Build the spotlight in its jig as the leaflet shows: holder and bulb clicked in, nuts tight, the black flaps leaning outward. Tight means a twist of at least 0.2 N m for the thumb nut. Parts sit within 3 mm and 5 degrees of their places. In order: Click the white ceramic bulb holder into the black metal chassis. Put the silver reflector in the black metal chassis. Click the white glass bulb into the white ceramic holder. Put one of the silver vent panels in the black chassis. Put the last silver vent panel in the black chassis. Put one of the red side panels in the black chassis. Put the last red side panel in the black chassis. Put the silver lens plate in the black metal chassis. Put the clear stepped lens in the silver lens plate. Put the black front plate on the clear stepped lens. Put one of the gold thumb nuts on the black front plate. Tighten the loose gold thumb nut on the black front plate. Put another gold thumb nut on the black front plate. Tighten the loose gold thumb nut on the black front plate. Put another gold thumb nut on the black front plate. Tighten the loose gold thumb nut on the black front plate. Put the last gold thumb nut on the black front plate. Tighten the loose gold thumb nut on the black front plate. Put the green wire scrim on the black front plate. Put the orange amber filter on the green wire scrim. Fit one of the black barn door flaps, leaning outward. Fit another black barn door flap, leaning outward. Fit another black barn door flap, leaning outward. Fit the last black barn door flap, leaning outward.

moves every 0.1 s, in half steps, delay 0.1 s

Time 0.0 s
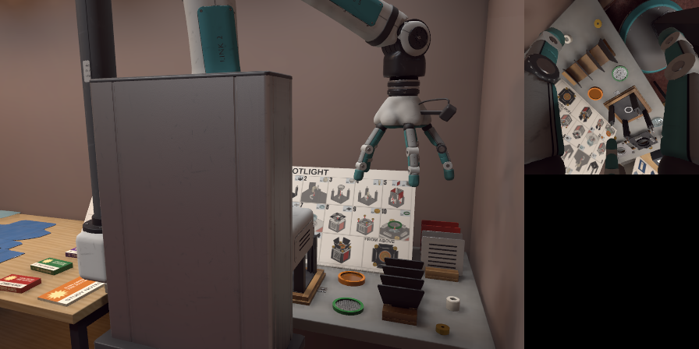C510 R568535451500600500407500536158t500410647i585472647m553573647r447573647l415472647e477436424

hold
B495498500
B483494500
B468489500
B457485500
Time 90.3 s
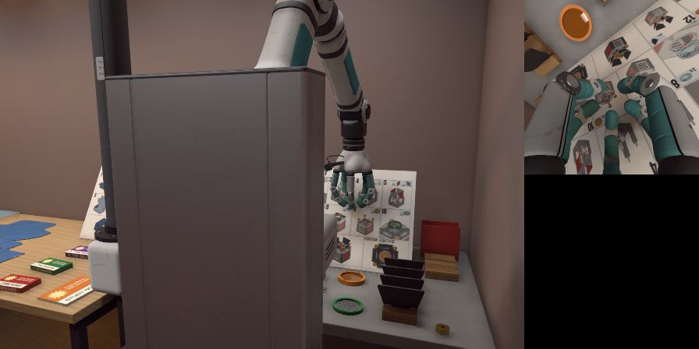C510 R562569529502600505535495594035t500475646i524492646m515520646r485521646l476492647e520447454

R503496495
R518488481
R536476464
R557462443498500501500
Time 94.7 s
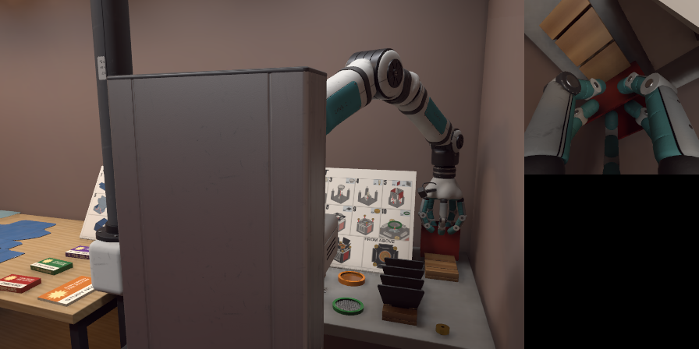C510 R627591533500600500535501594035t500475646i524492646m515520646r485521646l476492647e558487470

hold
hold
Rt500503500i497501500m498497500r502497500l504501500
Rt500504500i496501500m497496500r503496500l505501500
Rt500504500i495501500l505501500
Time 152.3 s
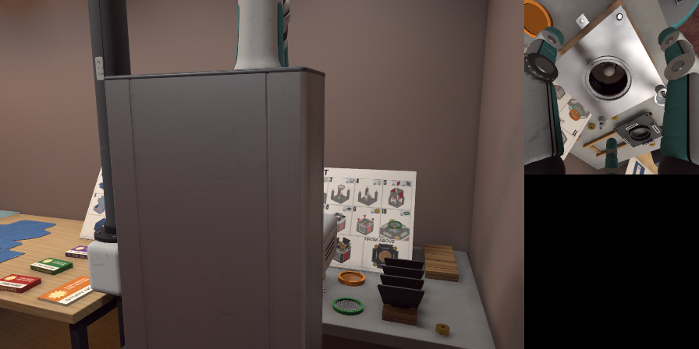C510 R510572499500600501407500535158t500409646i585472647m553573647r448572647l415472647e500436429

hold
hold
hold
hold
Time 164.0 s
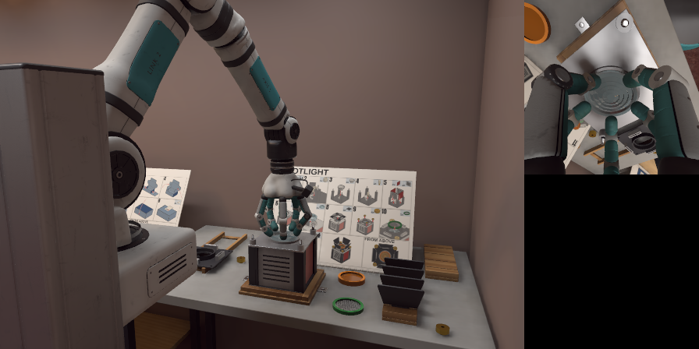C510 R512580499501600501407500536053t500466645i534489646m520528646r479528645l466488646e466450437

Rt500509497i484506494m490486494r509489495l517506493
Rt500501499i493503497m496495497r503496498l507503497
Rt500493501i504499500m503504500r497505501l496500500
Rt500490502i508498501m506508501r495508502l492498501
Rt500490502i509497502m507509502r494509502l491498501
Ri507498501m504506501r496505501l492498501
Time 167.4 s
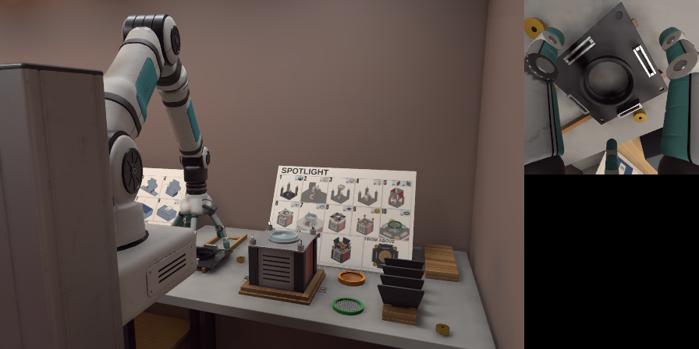C510 R451601540500600500406500534158t500410646i586472646m553573647r447573646l414472646e444468466

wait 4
R503502495
R503510495
R503520495
R501526498
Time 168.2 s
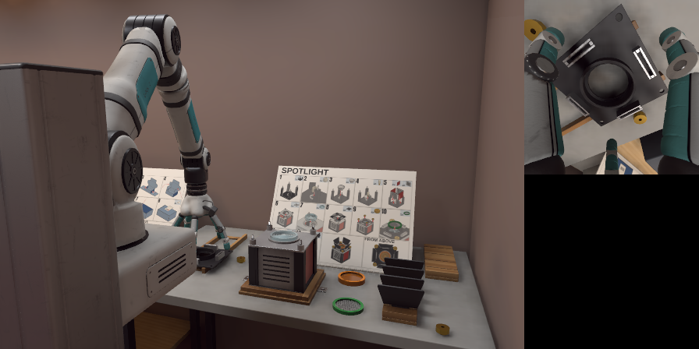C510 R451602540500600500406500534158t500410646i586472646m553573647r447573646l414472646e444468467

R501530498
R501530498
R501522498
R499516498
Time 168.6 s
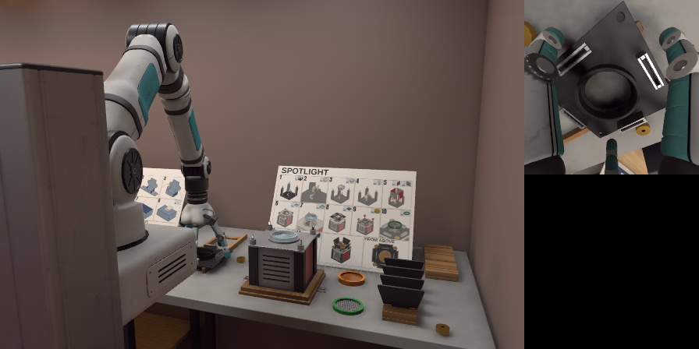C510 R451608540500600500406500534158t500410646i586472646m553573647r447573646l414472646e444472469

hold
R501500498
R501498498
hold
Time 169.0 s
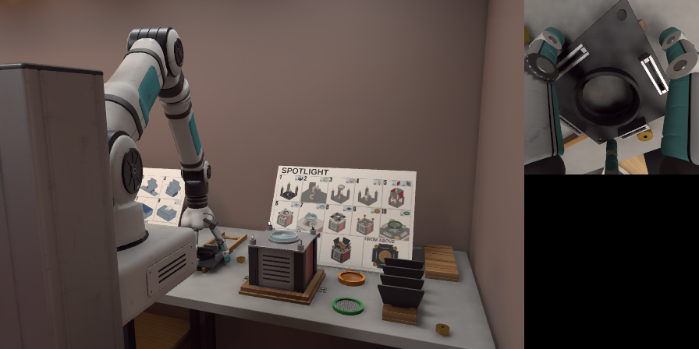C510 R451611540500600500406500534158t500410646i586472646m553573647r447573646l414472646e444473470

Rt500502500i497501500m499498500r501498500l502501500
Rt500506500i494502500m497496500r503495500l505502500
Rr503495500
Rt500504500i495501500m498497500r503496500l504501500
Rt500498500i495502500m498496500r500499500l505501500
Ri495502500m501500500
Ri495502500m501501500l504501500
Rt500503501i497501501m498497501r503496502l502501501
Rt500508502i490503502m493491502r507491503l509503502
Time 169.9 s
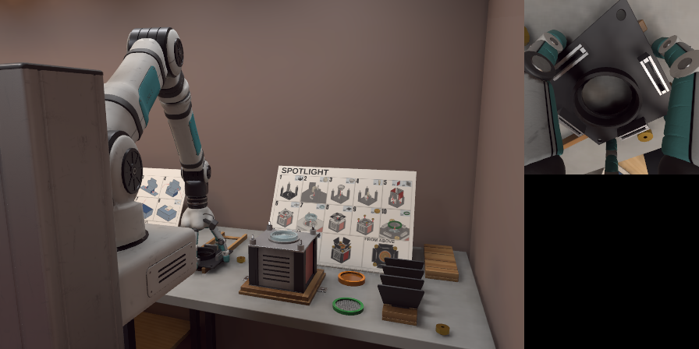C510 R451611540500600500406500534155t500413647i576476646m550569647r450568646l423475647e444473470

Rt500513503i484505503m489485503r511485503l516505503
Rt500514503i481506503m489484503r511484503l518506503
Rm491485503
Rm493486503r507485503
Ri482505502m494485503l518505503
hold
R501494498
R501474498i482504502r505484502l518504502
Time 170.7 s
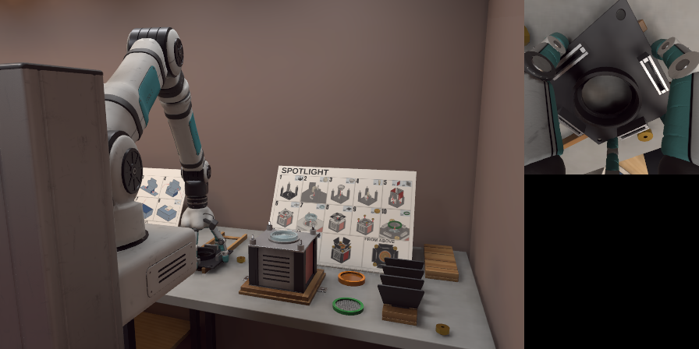C510 R451611540500600500406500534148t500415647i575477647m546566647r454566647l424476647e444473470

R503448495
R508418492m495484502
R515398488
R530390480
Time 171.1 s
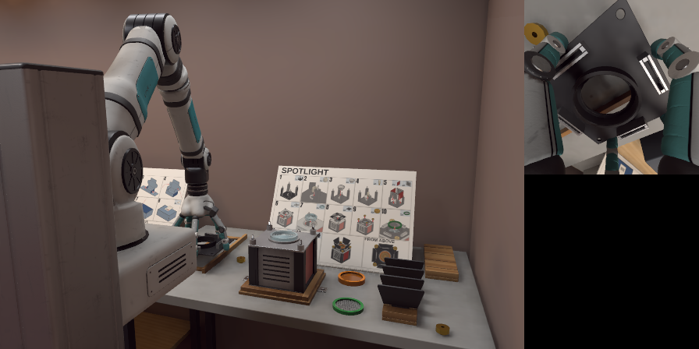C510 R453596538500600500406500534147t500414647i575476647m546565647r454565647l424475647e445464463

R544394470m496485502r504485502
R561408459
R575422449
R587442439
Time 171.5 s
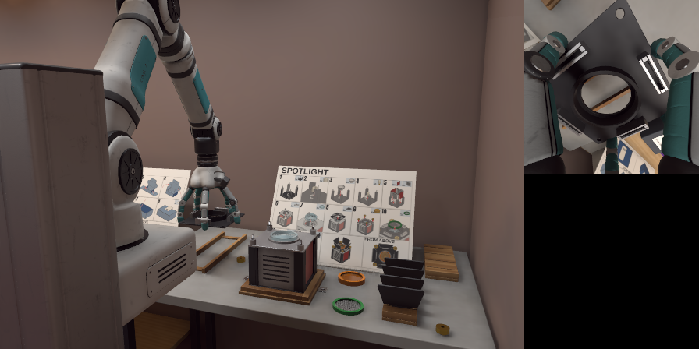C510 R463578532499600500406499534148t500414647i575476647m546565647r454565647l424475647e447455453

R595460435499502498500m497485502r503485502
R598476432
R597484431
R599490430
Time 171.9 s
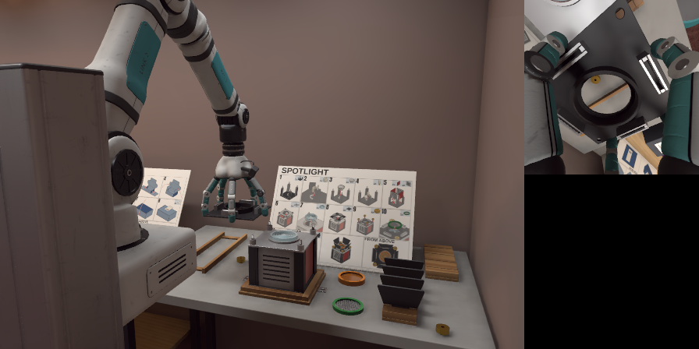C510 R483571518500600501406500535148t500414647i575476647m547565647r453565647l424475647e453449442

R598494432
R593502436498502501500m498485502r502485502
R583508440
R563516456499502498500
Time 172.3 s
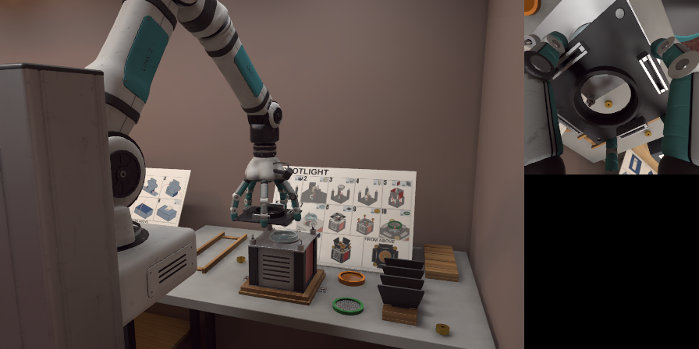C510 R503571504499600500406499535148t500414647i575476647m547565647r453565647l424475647e459447435

R538520473
R515516488
R505506495
R499498498i481504502m499486502r501485502l519505503
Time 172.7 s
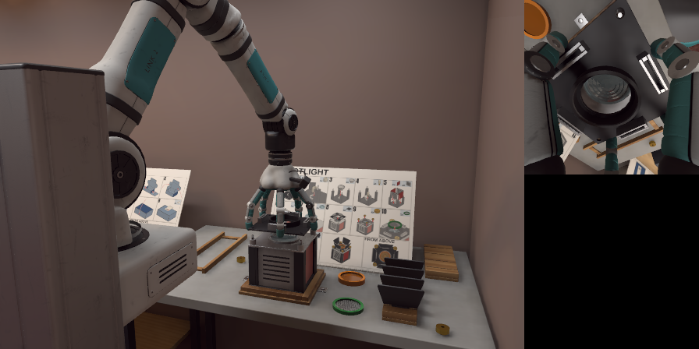C510 R510575500499600500407499536148t500414647i575476647m547565647r453565647l424475647e464448435

hold
hold
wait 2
R498498499
hold
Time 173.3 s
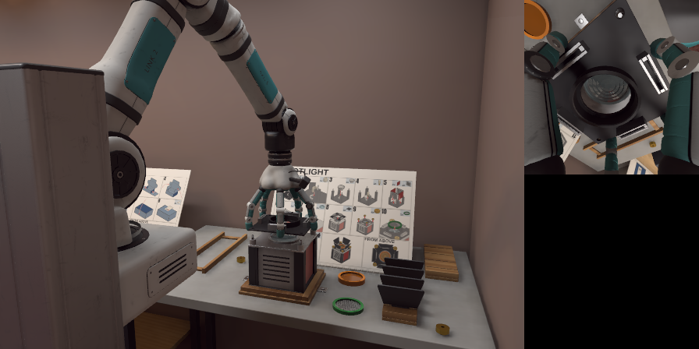C510 R510575500500600500407500536148t500414647i574475647m547565647r453565647l424475647e464448435

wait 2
R499500498
R499506496
R499510496
R499510496t500515503i482504502m500486502r501486502l520504503
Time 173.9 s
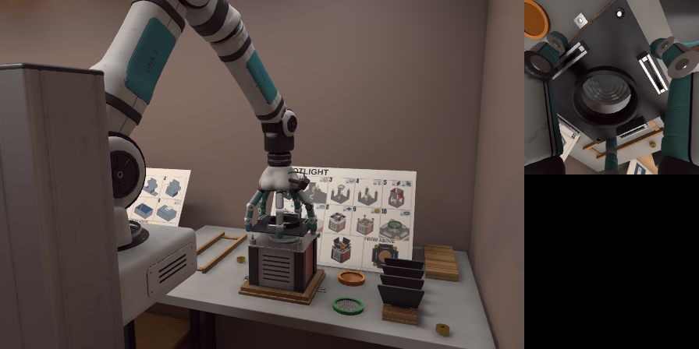C510 R510576500500600500407500536148t500414647i574475647m547565647r453565647l424475647e464449436

R499510498
R499510498
R499510498
R499510498
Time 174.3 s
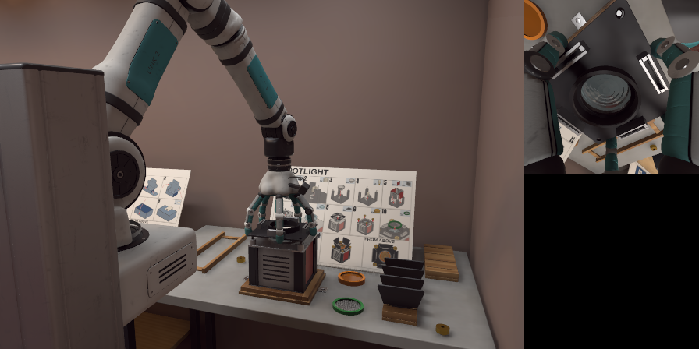C510 R509579500500600500407500536148t500414647i575475647m548565647r453565647l424474647e465449437

R499508498
R499504498
R499502498
hold
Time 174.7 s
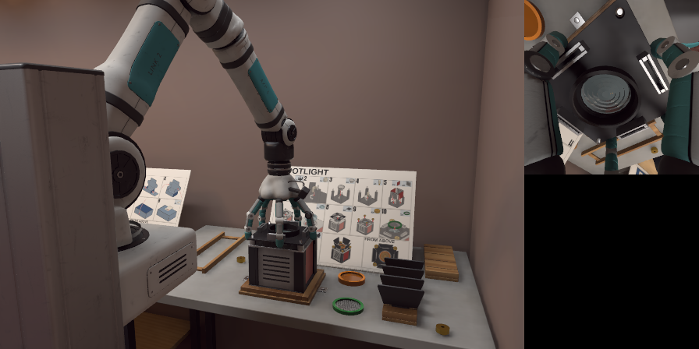C510 R509581500500600500407500536148t500414647i575475647m548565647r453565647l424474647e465450438

hold
Rt500508502i491502502m499494501r501493501l510502502
Rt500501500i500500501m499500500r500500501l500500501
Rt500499500i501500500m501500500r499500500l499500500
Rm501500500r499500500
Rt500499500m501500500r499500500l499500500
Ri501500500m501501500r499501500
Rt500496500i505498500m504504500r497504500l496498500
Ri509497500m505506500r496505500l494498500
Rt500499501m503504500r497505500
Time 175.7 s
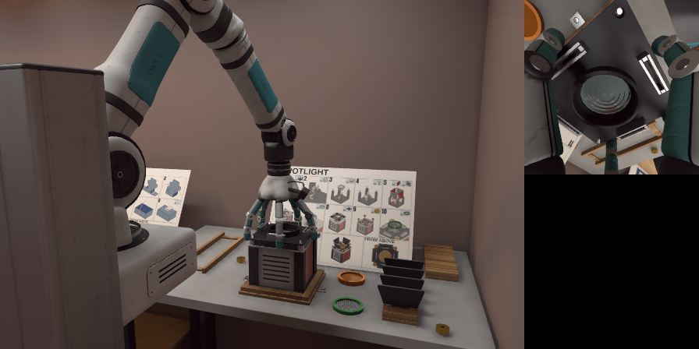C510 R509581500500600500407500536156t500410646i578474647m550568647r451568647l420473647e465450438

Rt500502501m501502500l497500500
hold
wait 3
R501488498
R501468498
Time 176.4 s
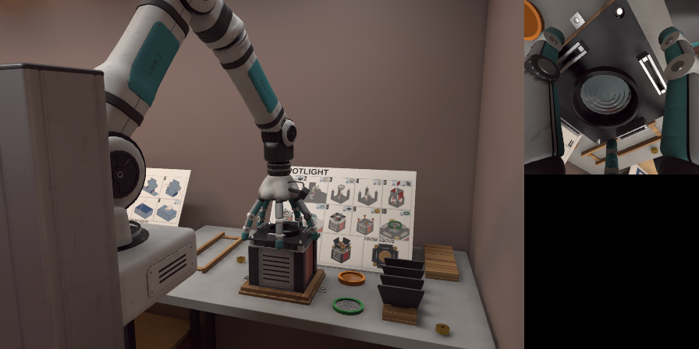C510 R509581500500600500407500536158t500410647i586472647m553573647r447573647l415472647e465450438

R499454498
R499452498
R499464498
R499482498
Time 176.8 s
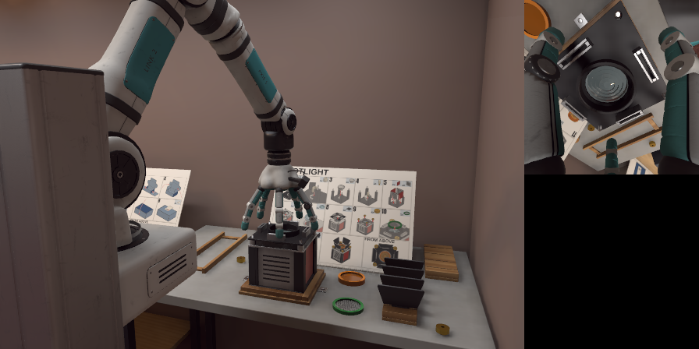C510 R509573500500600500407500536158t500410647i586472647m553573647r447573647l415472647e463447434

hold
hold
R512490484500502500500t500502500i498501500m499499500r501499500l502501500
R529482469500504500500t500506500i495502500m497496500r503496500l505502500
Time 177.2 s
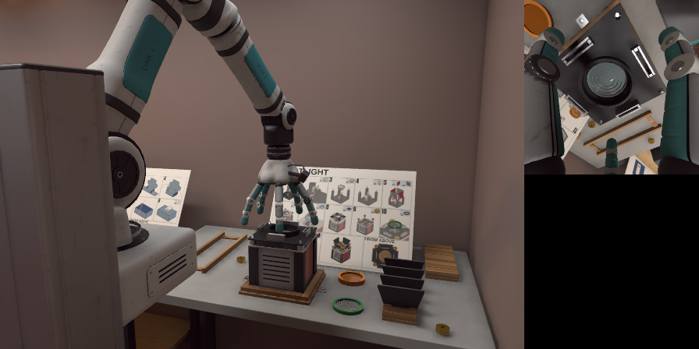C510 R509571499500600500407500536158t500410647i586472647m553573647r447573647l415472647e462446433

R547478452500508500500t500508500i492503500m495493500r505493500l508503500
R558482439500512500500t500510499i491503499m494492499r506492499l509503499
R565484433500514500500t500509499i490503499m494492499r505492499l509503499
R566488431500512500500t500507500i490503500m494492500r505492500l509503500
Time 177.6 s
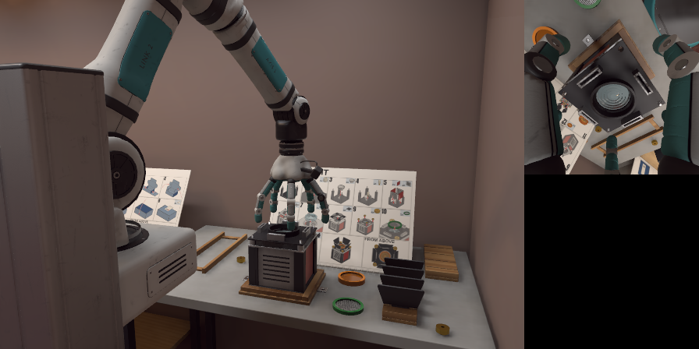C510 R518567491500600500409500541146t500419647i577475647m548565647r453565647l423475647e464445428

R566488431500512500500t500506500i490503500m494492500r506492500l510503500
R566490431499512498500t500506500i490504500m494491500r506491500l511503500
R567490432498514499500t500507500i489504500m493491500r506491500l511503500
R567492432498514501500t500507500i489504500m493491500r506491500l511504500
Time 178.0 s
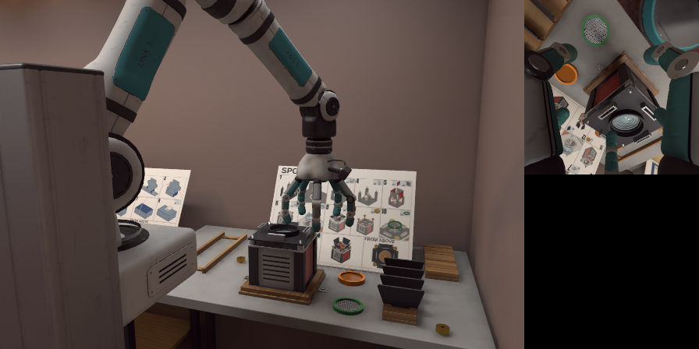C510 R533565476500600501413499550123t500428647i565479646m540555647r460555647l435479647e468445423

R567494432500512500500t500508500i489503500m493491500r507491500l511504500
R567498432499512498500t500508500i489503500m493490500r507491500l511504500
R567502434499512498500t500509500i489503500m493490500r507491500l511503500
R568510436499512498500t500509500i489504500m493490500r507491500l511503500
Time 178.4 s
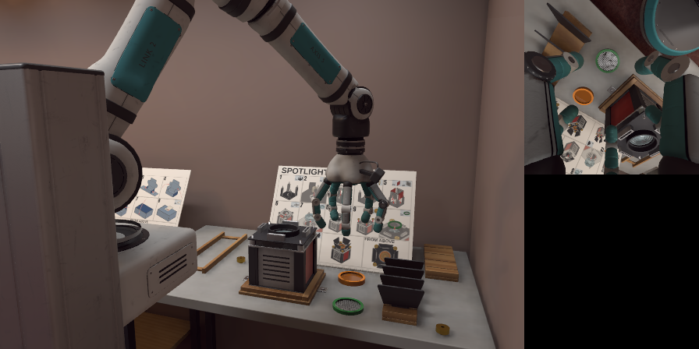C510 R549564460500600500419500559096t500439647i550483646m531543647r468543647l450484647e475447418

R569520440500512500500t500509500i489504500m493490500r507491500l511504500
R570528444500512500500t500509500i489504500m493490500r507490500l511504500
R569538448499510498500t500510500i489504500m493491500r507490500l511504500
R565546456499508498500t500511500i489504500m493491500r507490500l511504500
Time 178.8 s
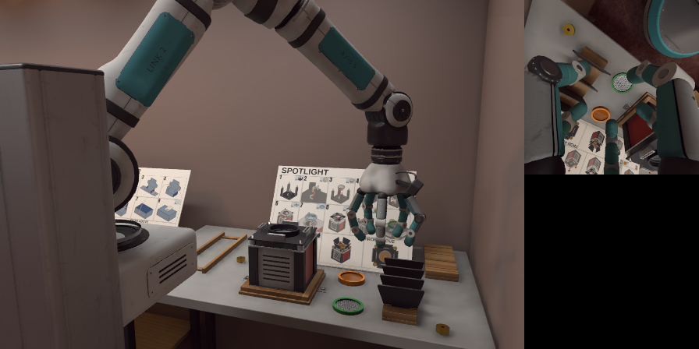C510 R564569448499600501425499566069t500450647i537488647m523531647r476532647l463488647e486453416

R561556463499508498500t500511500i489503500m494491500r507490500l511503500
R558564470499508498500t500511500i495501500m497495500r504495500l506502500
R554570479t500511500i495501500m498496500r503496500l504501500
R548576485499504498500t500511500
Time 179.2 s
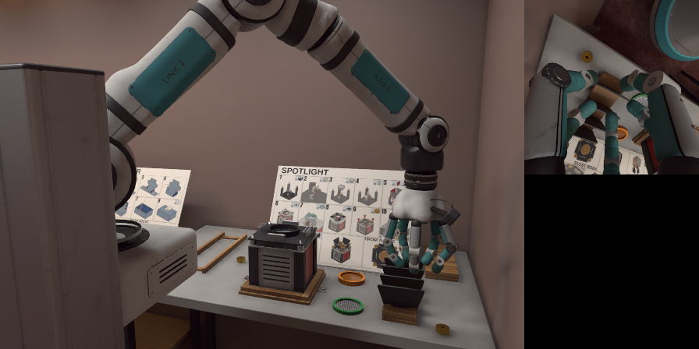C510 R578582441499600501428499570045t500464647i527491647m517523647r483523647l473491647e499463416

R542580493t500503499i493502498m496494498r504494498l507502498
R538578496t500510495i483506492m489486492r511485491l517506492
R529566501t500502500i501500500m500501500r500501500l499500500
R519550501t500504500i497501499m498498499r502498499l503501499
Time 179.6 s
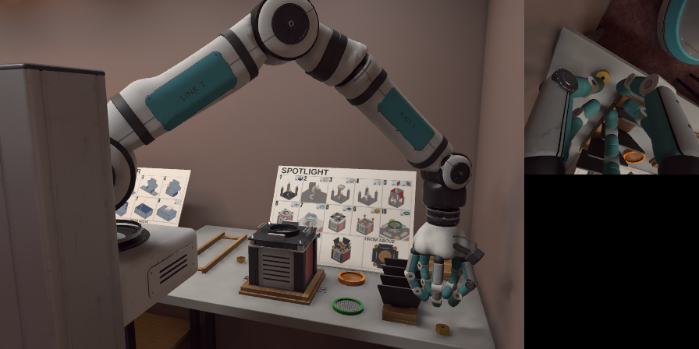C510 R587599439499600500429499571023t500475644i516495643m510514643r490513643l484495643e509477418

R508526500t500507498i493502496m496494496r504494496l507502496
R502506499t500499501i506498502m504505502r496505502l495498502
R498498499m505507503l492497503
hold
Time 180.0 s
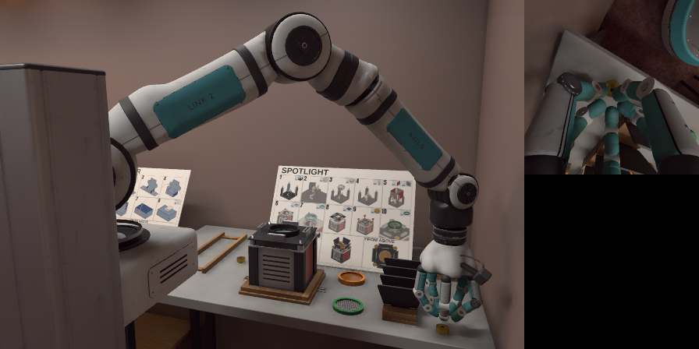C510 R589605440500600500429500570018t500479644i515495642m509513642r491512642l485495642e511480418

hold
hold
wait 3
R496496501
hold
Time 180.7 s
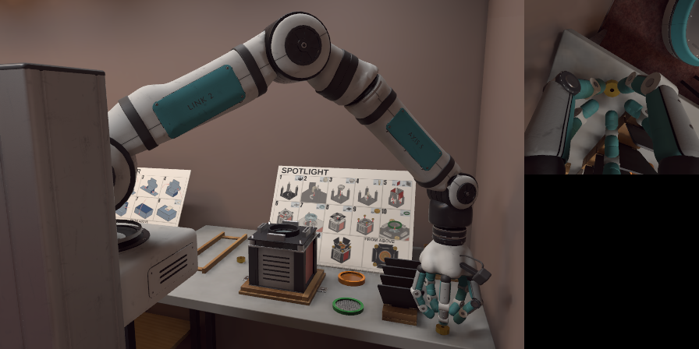C510 R589605440500600500429500570036t500474646i525492646m515521646r485521646l476492646e511479418

hold
R498498499
hold
R498500499
R497502497
R497508497
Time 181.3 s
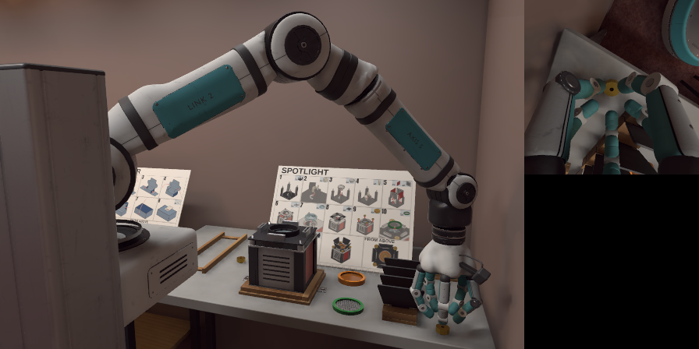C510 R589605440500600500429500570036t500474646i525492646m515521646r485521646l476492646e511480418

R498516499
R498522501
R498524501
R498520499
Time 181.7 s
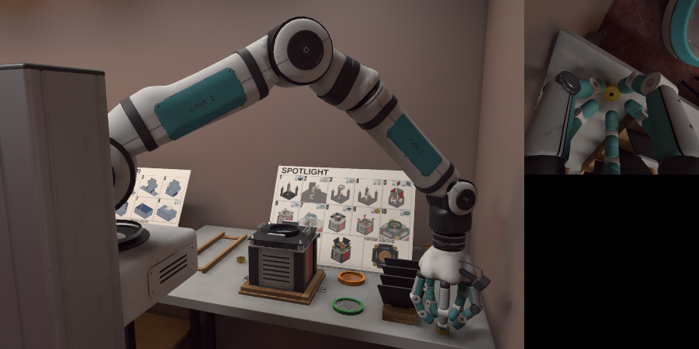C510 R589609440500600500429500570036t500474646i525492646m515521646r485521646l476492646e513483419

R498514499
R498508499
hold
hold
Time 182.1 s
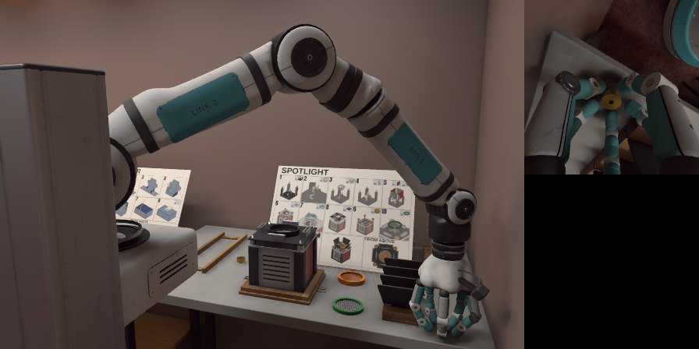C510 R589612440500600500429500570036t500474646i525492646m515521646r485521646l476492646e513484419

hold
Rt500503500i498501500m499498500r502497500l503501500
R498498499t500505500i496501500m498497500r503496500l504502500
Rr503496500
Rt500505500i496501500m497497500r503496500l504502500
Rt500504500i496502500m497497500r503496500l504501500
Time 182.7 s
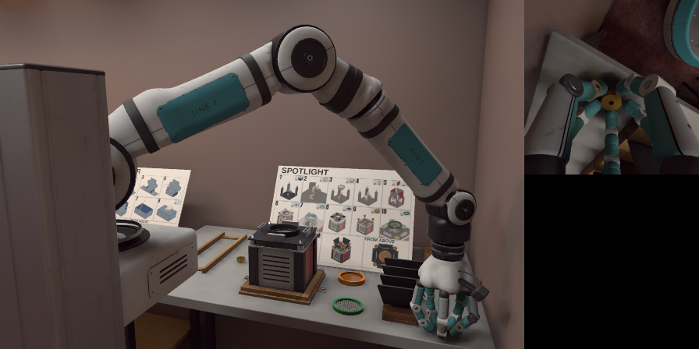C510 R589613440500600500429500570029t500478646i522493646m514519646r487518647l479493646e513484419

Rt500504500i496502500m497497500r503496500l504501500
Rt500499500i496502500m498496500r500500499l505501500
Ri498501500m501500500r500500499l500499500
Rt500507497i493502496m496494496r506492495l508502496
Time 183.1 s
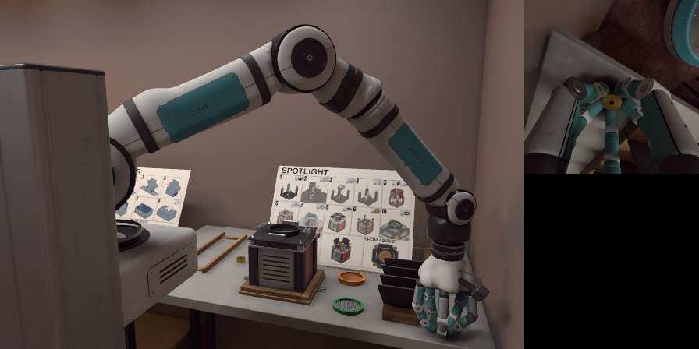C510 R589612440500600500429500570024t500480647i518494647m512516647r488517647l482494647e513484419

Rt500513494i486505491m491488491r511485491l515505491
Ri486505491m491488492l515505491
hold
hold
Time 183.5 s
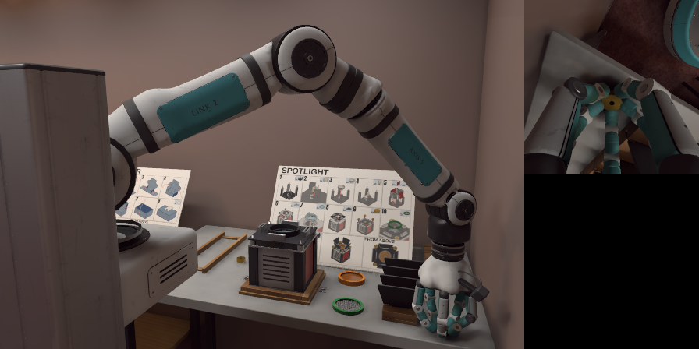C510 R589613440500600500429500570020t500482646i517495646m511515646r489515646l483495646e513484419

Ri486504493
hold
hold
R498472499
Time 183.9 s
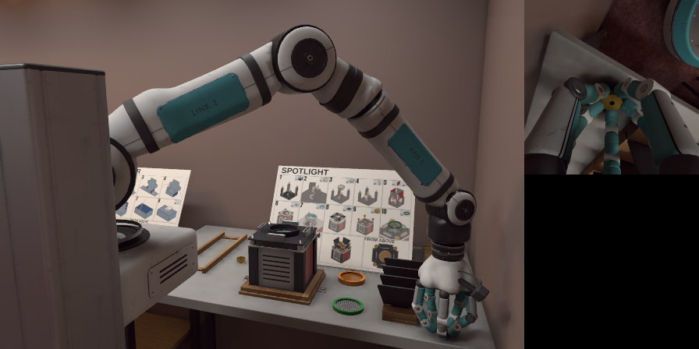C510 R589613440500600500429500570020t500482646i518495646m511515646r489515646l483495646e513484419

R496442499
R494410502t500511494i485504491m491488492r511486491
R490390503500496500500i486504492m491489493r510487492l513504493
R484376509500492500500i485504491m491488492r511487491l514504492
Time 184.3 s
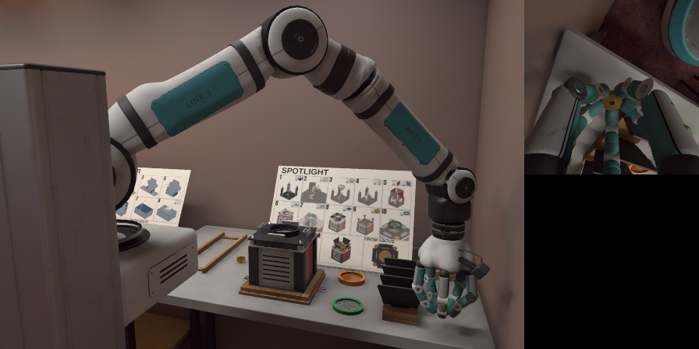C510 R588599440501600500429500570020t500482646i518495646m511515646r489515646l483495646e510477418

R474376511498488501500
R460382519499482502500t500513493i483505490m489486491r512485489l516505491
R444392529501474502500t500514492i481505489m488485489r513483487l518506489
R422418541501462502500i481506488m487484488r514482486l519506488
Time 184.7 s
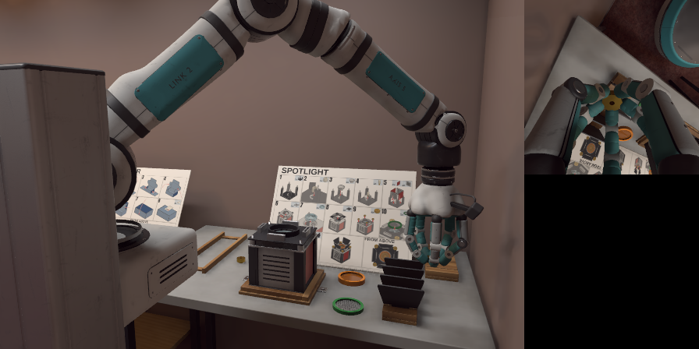C510 R582574443500600500421500562020t500482646i517495646m511515646r490515646l483495646e498463417

R404444550500454500500t500515492
R396472559500448500500l518505489
R394488568501444502500
R401496578499442502500
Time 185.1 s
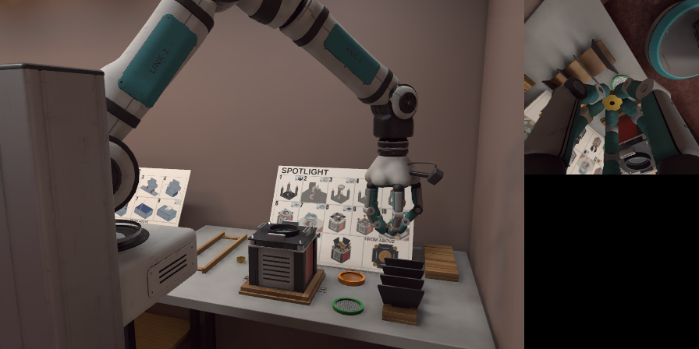C510 R562564455501600500405501531020t500482646i518495646m511515646r490514646l484494646e483451418

R410496588501440502500
R423498599501440502500
R433498607501442502500
R445498612500444500500
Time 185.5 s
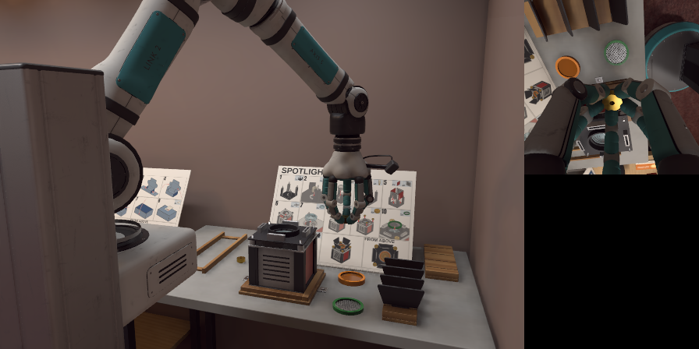C510 R542563478500600500402500482020t500482646i518495646m511515646r490514646l484494646e473448425

R454500614500446500500i480504488r515483486l518506489
R461506610502448501500
R465514600502452501500
R475524571502466501500
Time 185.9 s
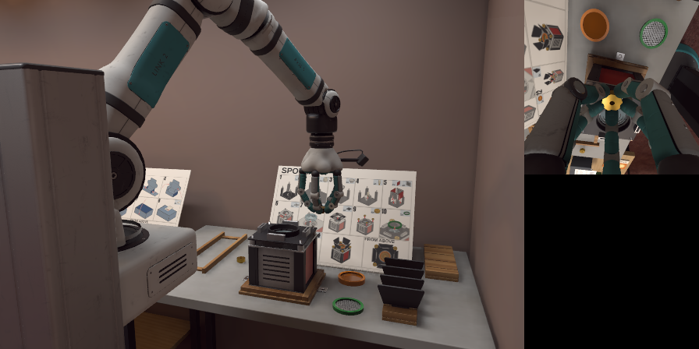C510 R534565502500600499416500446020t500482646i517494646m511515646r490515646l484495646e473453437

R485528543500480500500
R494520516502492499500
Rt501511494i487504493m491490493r511488491l512503494
R501500496
